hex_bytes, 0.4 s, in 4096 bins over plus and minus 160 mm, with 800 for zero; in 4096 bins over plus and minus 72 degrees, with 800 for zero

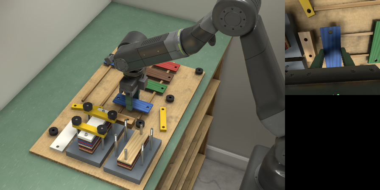R -6 953 1036, 0 100 0, 40 0 92, 44. Base. Camera 1008, 2 66 75, 100 -3 0

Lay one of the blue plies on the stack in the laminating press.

7286393F280180261BB3D800800800
